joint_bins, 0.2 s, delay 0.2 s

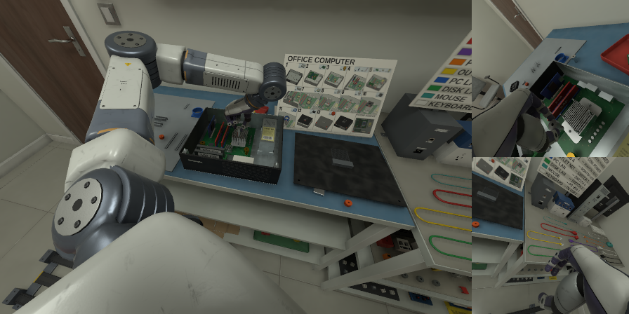R joints 121 78 -103 139 75 -79 63, 423 -268 186, 0 0 -100, 100 0 0, 37, tips 15 20 124, 24 73 125, 6 73 125, -10 40 66, -22 39 60. L joints 113 60 -117 109 79 -112 148, 467 405 112, 0 0 -100, 25 -97 0, 5, tips 15 -33 124, 15 -61 126, 7 -45 63, -10 -42 56, -22 -42 51. Torso joints 598. Base. Head 45 48. Camera 106 56 507, 47 48 -74, 71 -70 0

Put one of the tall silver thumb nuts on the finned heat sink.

128 128 128 128 128 128 128 99 128 128 128 128 128 128 128 128 128 128 128 128 128 128 128 128 128 128 128 128 128 128 0 128 128 128 128 128 128 128 128 128 128 128 128 128 128 128 128 128 128 128 128 128
